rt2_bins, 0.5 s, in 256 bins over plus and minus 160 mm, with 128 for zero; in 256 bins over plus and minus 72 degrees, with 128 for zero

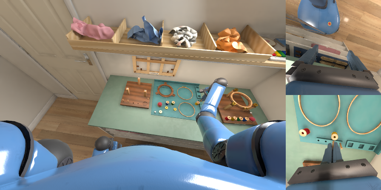R 533 -542 932, 1 0 -100, 98 20 1, 7. L 161 212 877, 0 0 -100, 0 100 0, 94. Base. Camera 100 -1 1665, 55 0 -84, 0 -100 0

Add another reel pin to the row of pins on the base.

0 129 213 147 128 128 162 255 128 128 128 128 128 128 0 128 128 128
